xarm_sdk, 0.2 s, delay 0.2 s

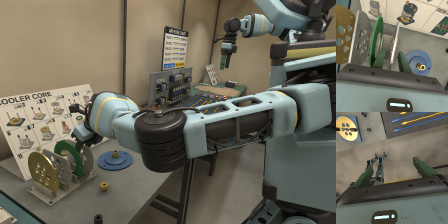R 340 -369 405, 0 0 -100, 0 -100 0, 110. L 646 329 115, 49 0 -87, 0 -100 -1, 35. Base. Camera 115 758 493, 41 -85 -32, -88 -46 9
right.set_servo_cartesian([339.6, -368.7, 405.3, 179.9, -0.1, -0.1])
right.set_gripper_position(850)
left.set_servo_cartesian([646.0, 329.0, 115.1, -179.6, -29.6, -0.4])
left.set_gripper_position(268)
base.move(0.0, 0.0, 0.0)

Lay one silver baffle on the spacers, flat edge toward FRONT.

right.set_servo_cartesian([339.2, -368.7, 405.4, 179.9, -0.1, -0.1])
left.set_servo_cartesian([645.6, 329.2, 114.7, -179.6, -29.7, -0.4])
left.set_gripper_position(0)
base.move(-0.1, 0.2, 0.0)
